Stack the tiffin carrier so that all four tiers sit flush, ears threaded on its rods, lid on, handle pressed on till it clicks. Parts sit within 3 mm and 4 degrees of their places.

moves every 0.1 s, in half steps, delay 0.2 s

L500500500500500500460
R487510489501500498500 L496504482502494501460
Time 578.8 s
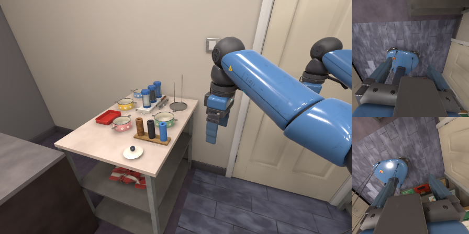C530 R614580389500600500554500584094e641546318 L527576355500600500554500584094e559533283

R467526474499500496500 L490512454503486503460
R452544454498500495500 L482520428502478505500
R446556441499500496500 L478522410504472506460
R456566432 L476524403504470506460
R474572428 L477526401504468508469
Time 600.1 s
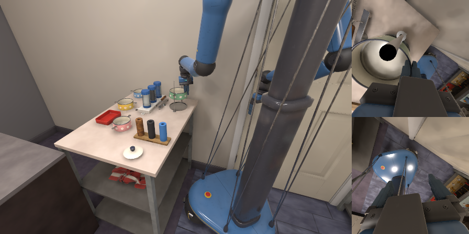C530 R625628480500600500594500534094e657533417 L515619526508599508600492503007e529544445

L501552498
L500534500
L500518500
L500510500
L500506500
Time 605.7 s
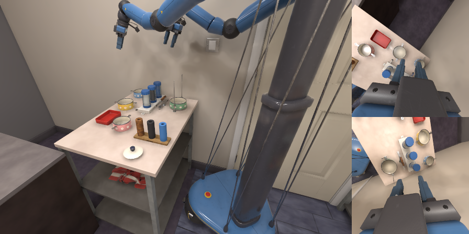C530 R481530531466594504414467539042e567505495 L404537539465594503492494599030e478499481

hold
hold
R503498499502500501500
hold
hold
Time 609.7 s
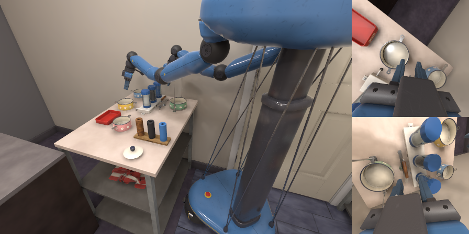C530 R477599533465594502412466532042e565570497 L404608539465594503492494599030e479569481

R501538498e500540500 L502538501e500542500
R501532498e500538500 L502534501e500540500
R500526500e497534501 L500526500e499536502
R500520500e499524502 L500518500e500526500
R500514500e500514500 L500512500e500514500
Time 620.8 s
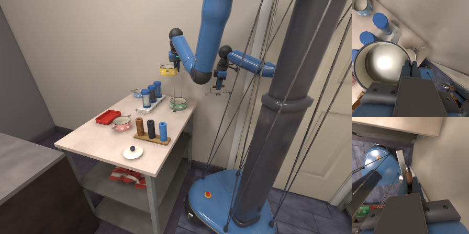C530 R570600505497599513512488598014e639556458 L502573526504594534600494505008e527554440

R583552457494534500500 L554524491500528500500
R583552457494534500500 L532530494500518500500
R583552455494536500500 L513532498
R583552457496534501500 L504524499
R583552457496534501500 L501512498500500500500
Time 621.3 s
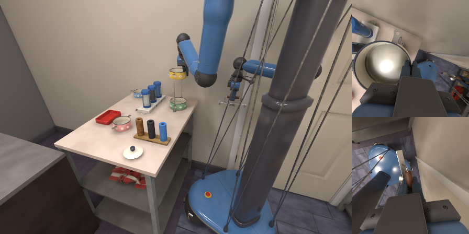C530 R593615493501600507545493589014e658552445 L514580524511594533598494484008e530555435

R581552454496534501500 L499504497
R581552454495532502500
R581550456495532502500 L500498500
R580550458495532502500
R570544463497528501500
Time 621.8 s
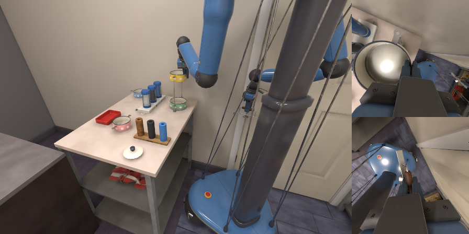C530 R616629481501600502571498570014e669543428 L514582524512594532598493484008e531555434

R555534470497522501500
R531518483497512501500
R508504494500504500500
hold
hold
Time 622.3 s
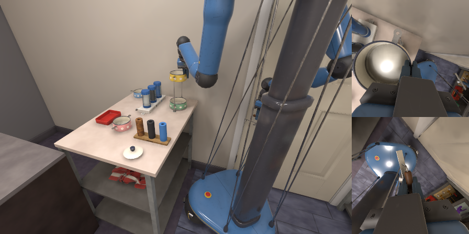C530 R628637474500600500582500557014e660539413 L514582524512594533598493484008e531555434

hold
hold
L500500500
L499504502500502500500
L499508504
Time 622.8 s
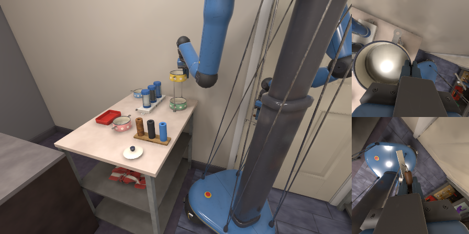C530 R628637475500600500582500558014e661539414 L514582524512594533598493484008e531555434

L501508504
L501508503
L500508500
L499508497
L501508498
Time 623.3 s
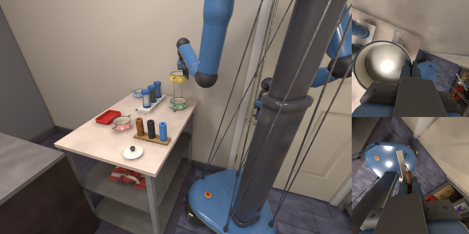C530 R628637475500600500582500558014e661539414 L514585525512594532598493483008e531555434

L500508500
L500508500
L500508500
L500508500
L501508498
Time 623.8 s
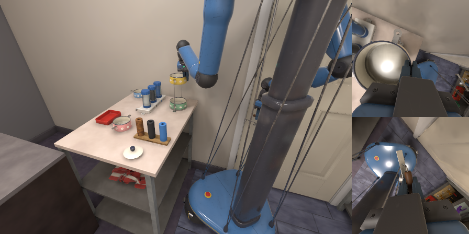C530 R628637475500600500582500558014e661539414 L514587525512594532598493483008e531555433

L501508498
L500508500
hold
hold
hold
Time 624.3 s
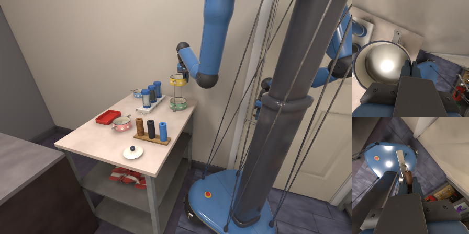C530 R628637475500600500582500558014e661539414 L514589525512594532598493483008e531555433

L501520498
L499546497
L498568499
L497580501502500501500
L500586500
L501582498
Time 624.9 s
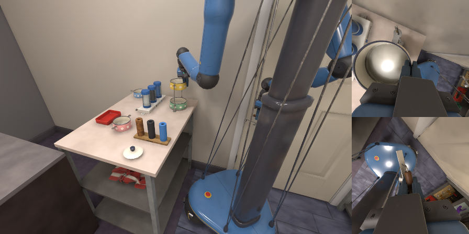C530 R628637475500600500582500558014e661539414 L514601525512594532598493483008e532556430

L501568498
L498554499500500500500
L497534501
L497518501
L499508497
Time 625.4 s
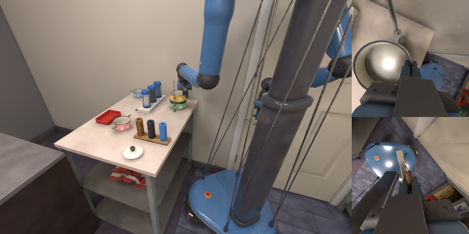C530 R628637475500600500582500558014e661539414 L514621525513594533598493483008e532555431

L501504496
L503502499
L503500503
L501500503
L497500501
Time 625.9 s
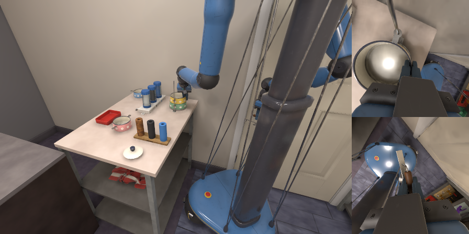C530 R628637475500600500582500558014e661539414 L514623525512594533598493483008e532555431

L498502499
L503502499
hold
hold
L500502500
